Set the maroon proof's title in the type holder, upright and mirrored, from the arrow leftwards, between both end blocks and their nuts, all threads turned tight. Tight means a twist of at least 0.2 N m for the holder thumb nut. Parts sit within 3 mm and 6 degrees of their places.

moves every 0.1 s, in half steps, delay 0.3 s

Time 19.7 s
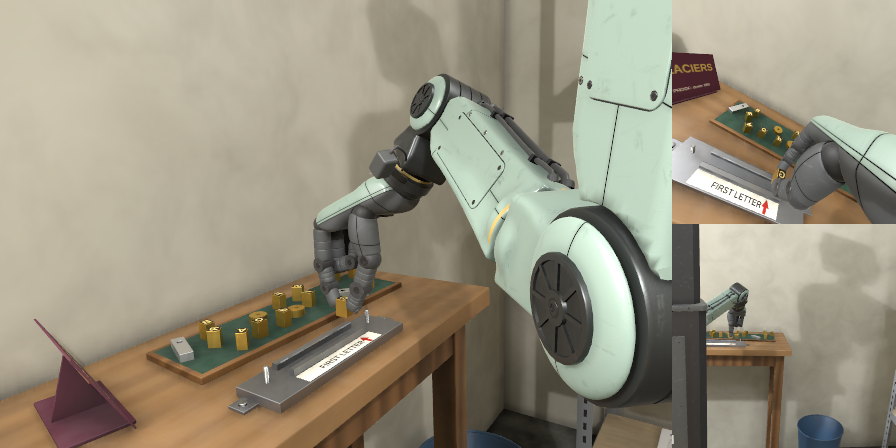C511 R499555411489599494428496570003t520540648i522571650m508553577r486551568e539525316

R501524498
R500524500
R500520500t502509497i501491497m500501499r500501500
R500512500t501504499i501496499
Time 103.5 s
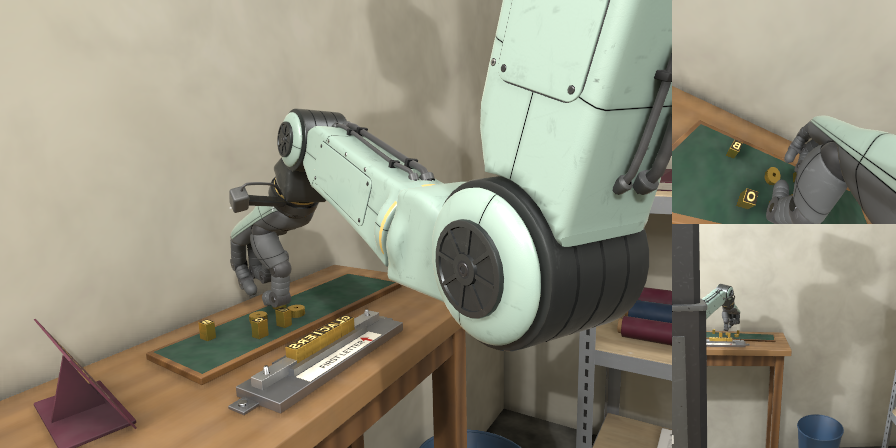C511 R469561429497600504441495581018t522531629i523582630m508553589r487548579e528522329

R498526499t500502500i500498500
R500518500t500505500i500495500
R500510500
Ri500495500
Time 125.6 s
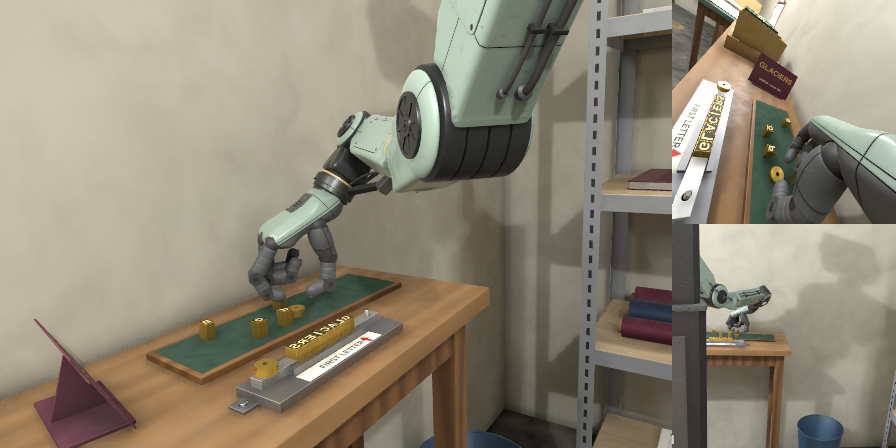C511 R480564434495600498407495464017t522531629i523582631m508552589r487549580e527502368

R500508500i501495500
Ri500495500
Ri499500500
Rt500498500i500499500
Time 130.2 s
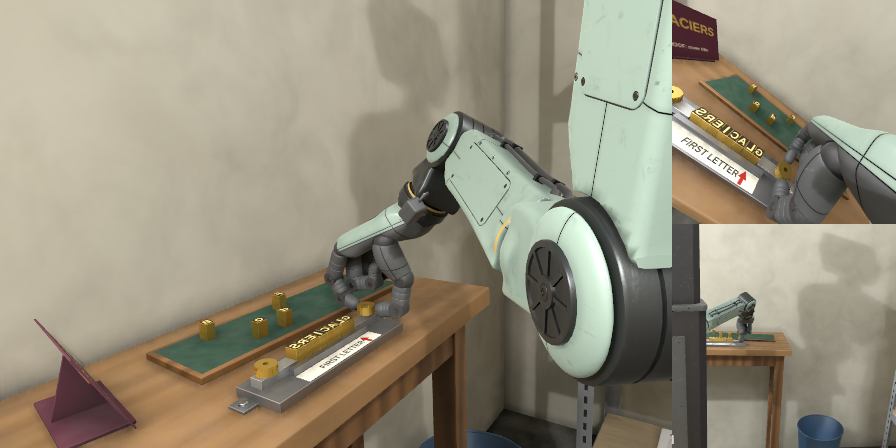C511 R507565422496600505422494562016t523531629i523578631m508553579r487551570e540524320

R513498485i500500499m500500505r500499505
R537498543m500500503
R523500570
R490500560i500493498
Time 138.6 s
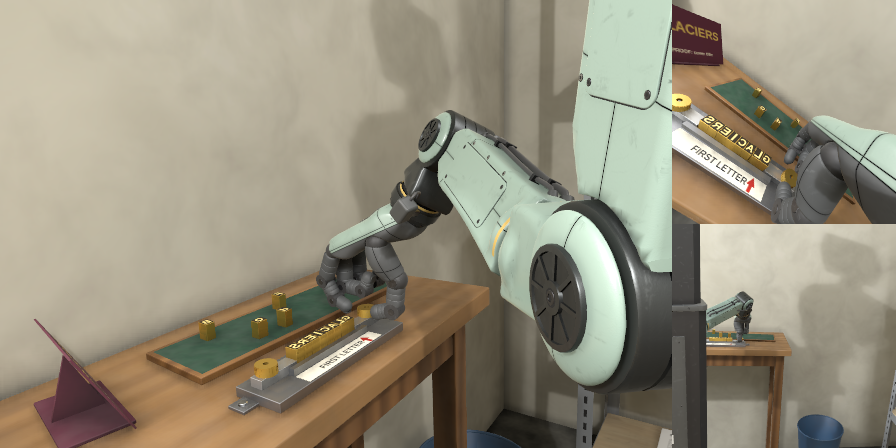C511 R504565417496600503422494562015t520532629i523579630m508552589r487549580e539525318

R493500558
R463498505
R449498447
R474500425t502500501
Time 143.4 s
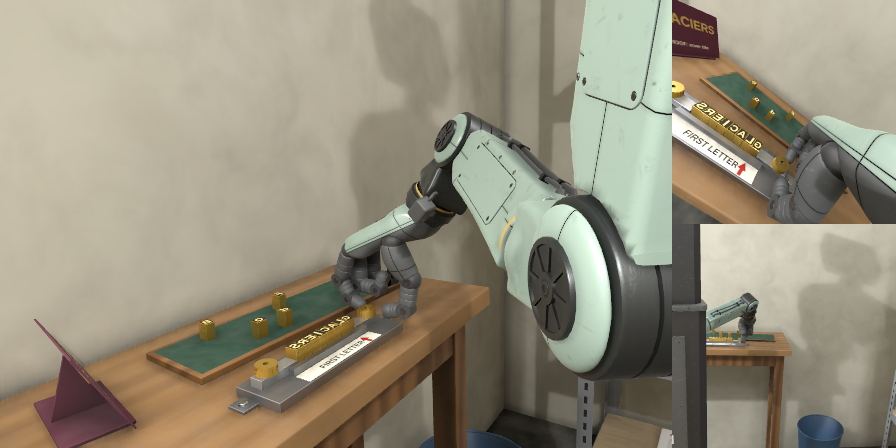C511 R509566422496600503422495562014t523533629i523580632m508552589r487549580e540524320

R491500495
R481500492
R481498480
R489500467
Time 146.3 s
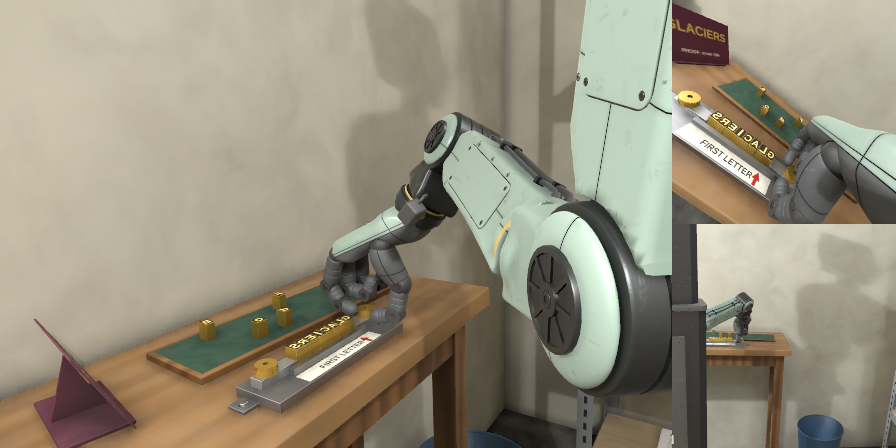C511 R505566417496600503420495560011t523533629i524575629m508552589r487549580e540525318

Ri491516505
Ri491517505
R502504507i500495498
R487500488i502488496
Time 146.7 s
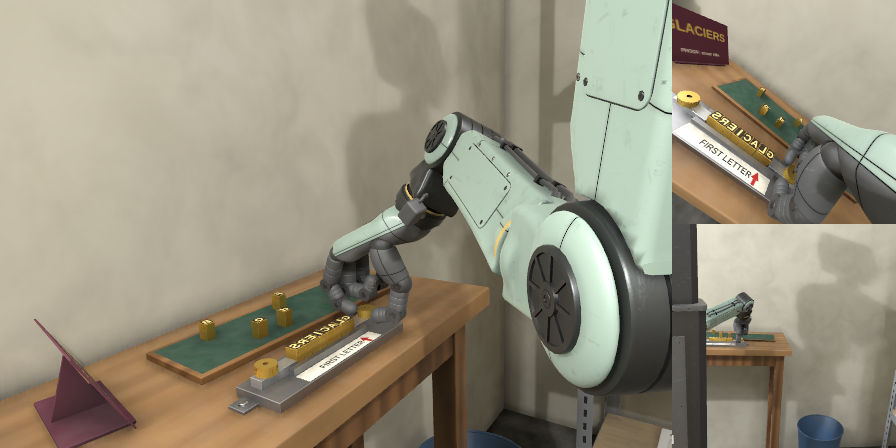C511 R507565419497600504421495561016t523533629i522584633m508552589r487549580e540525318

R482496478i502488496
R483498478
R486498485
R488496492i500499499
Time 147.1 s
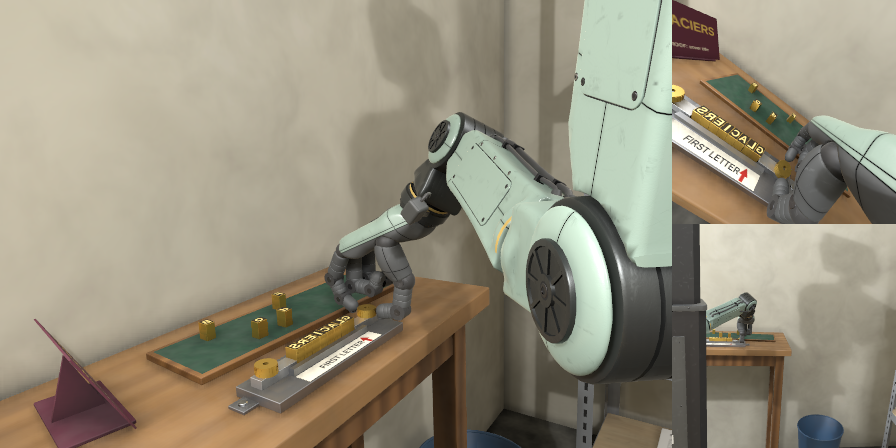C511 R507566421496600503422495562016t523533629i522584632m508552589r487549580e540524320

R493490496
R499482498
R502470501
R503456505t500498500i500501500
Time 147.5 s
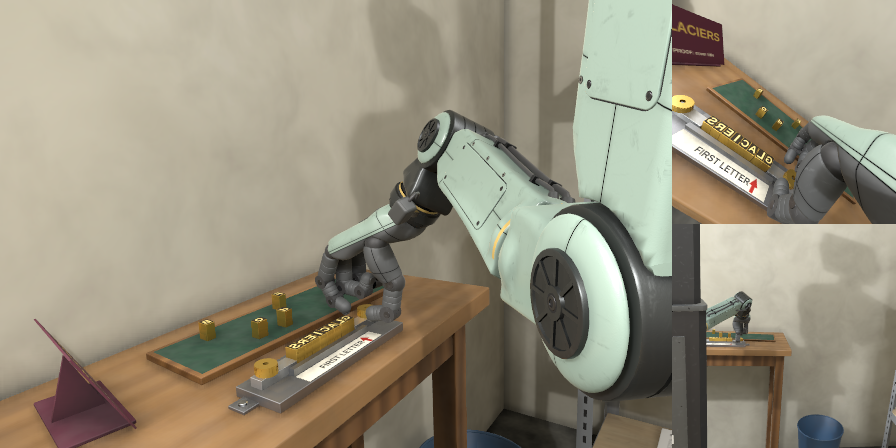C511 R504565418496600503422495562014t523534629i523580631m508552589r487549580e539525317

R503438511499500498500t500494500i500505500
R504424516497498497500t500491500i499508500
R506420521495496496500t499490502i498510502
R509424526495496494500t497489508i498508506
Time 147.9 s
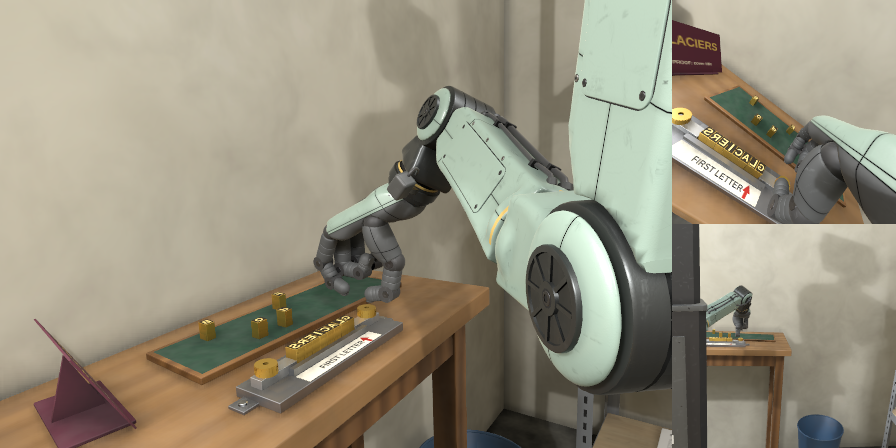C511 R504557418496600503422495562015t522533629i523580630m508552589r487549580e539525318

R508442521t496489514i497511514
R504462514t498490515i499507514
R500480506498500499500t500494510
Ri500503505
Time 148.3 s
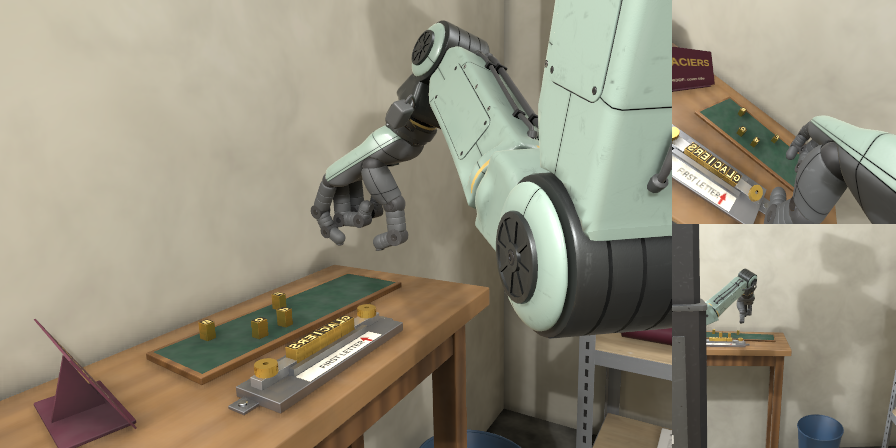C511 R505540423499600501421499561033t521520634i521592635m508552589r487549580e539522330

Rt500498502
Rt500499501
Rt499500500
Rt500500499
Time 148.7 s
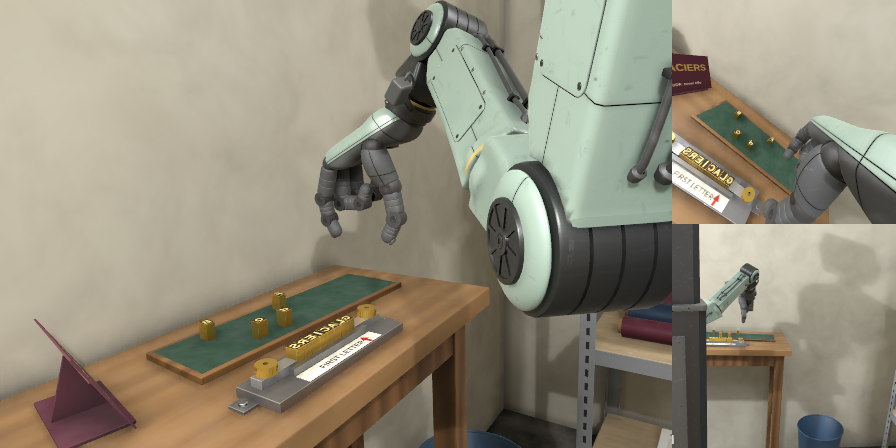C511 R506536424500600500421499561045t520512647i520600648m508552589r487549580e538521335

Rt500499500
Rt501499500
hold
hold
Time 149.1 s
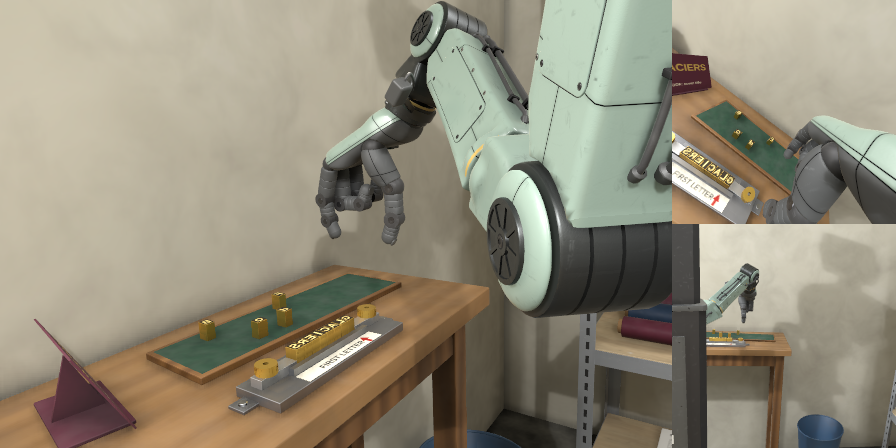C511 R506536424500600500421499561046t519512647i520601649m508552589r487549580e538521335

hold
hold
hold
hold
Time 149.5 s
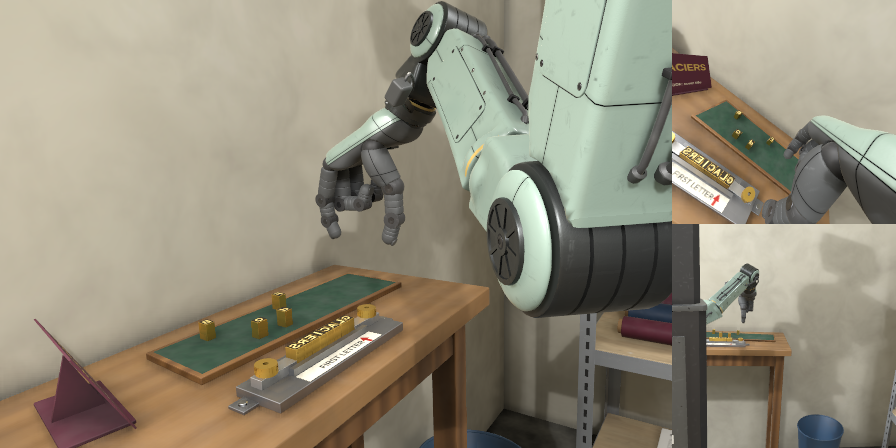C511 R506536424500600500421499561046t520511647i520601649m508552589r487549580e538521335

hold
hold
hold
hold
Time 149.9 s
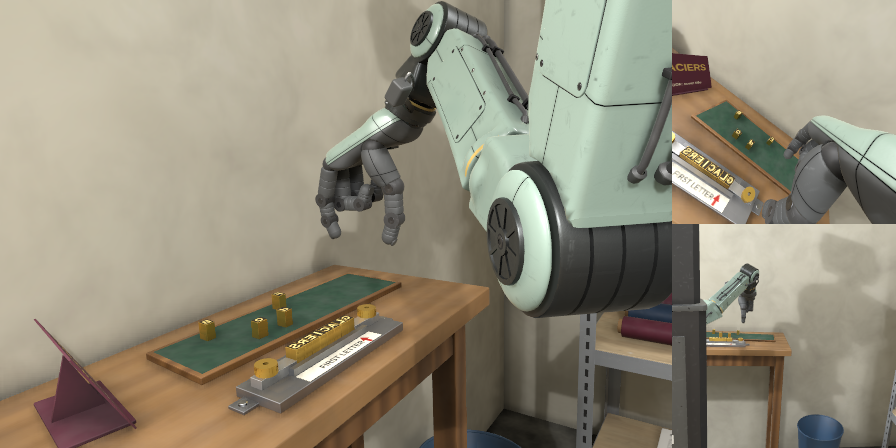C511 R506536424500600500421499561046t520511647i520601649m508552589r487549580e538521335

done
